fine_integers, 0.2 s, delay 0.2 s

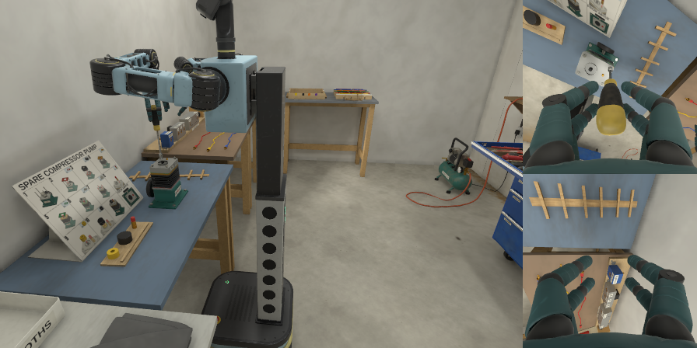R 404 -327 325, 36 -9 -93, 92 19 34, 46, tips 18 -31 131, 19 31 131, -19 31 131, -19 -31 131. L 375 -60 360, 0 0 -100, 46 -89 0, 29, tips 18 23 131, 19 -23 131, -19 -23 131, -19 23 131. Base. Camera -204 1111 667, 11 -90 -42, -99 -12 0
40401,-32697,32458,17887,21380,2310,4620,1834,-3096,13104,1857,3144,13106,-1857,3067,13087,-1857,-3060,13111,37478,-5980,36007,-30519,-7444,22,2924,1840,2263,13068,1857,-2281,13083,-1857,-2276,13066,-1857,2282,13092,0,0,0

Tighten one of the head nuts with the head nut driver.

40378,-32702,32464,17888,21380,2311,4623,1834,-3134,13104,1857,3118,13106,-1857,3146,13085,-1857,-3147,13106,37526,-5994,36239,-22807,-21608,11,2943,1836,2258,13071,1857,-2270,13075,-1857,-2327,13087,-1857,2350,13081,11,-8,-3
